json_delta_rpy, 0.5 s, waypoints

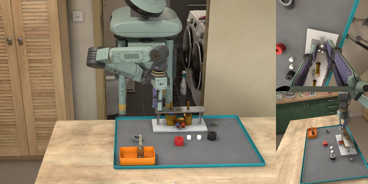R 624 36 115, 0 0 -100, -98 -19 0, 22. Base. Camera 2307 -104 879, -92 2 -38, 3 100 0

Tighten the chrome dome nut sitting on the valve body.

{"arm": {"position": {"x": -0.2, "y": 0.1, "z": 0.0}, "rotation": {"roll": 0.0, "pitch": 0.0, "yaw": 2.3}, "grip": 0.28}}
